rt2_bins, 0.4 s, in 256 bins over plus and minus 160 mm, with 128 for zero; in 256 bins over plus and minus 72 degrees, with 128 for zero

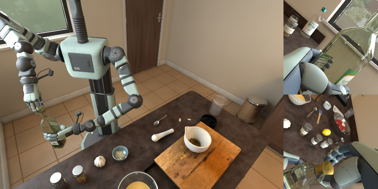R 483 -55 276, 0 0 -100, 91 41 0, 26, tips 14 19 104, 20 57 105, 5 58 105, -8 35 48. L 481 -66 115, -14 -99 5, -99 14 -1, 55, tips 13 -4 105, 18 -73 105, 3 -71 105, -11 -73 102. Camera 953 463 794, -78 -8 -62, -13 99 3

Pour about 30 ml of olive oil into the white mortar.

0 129 128 128 127 128 211 219 128 129 128 127 127 128 128 127 128 128 129 127 128 128 127 129 128 115 128 128 128 128 128 128 128 128 128 128 128 128 128
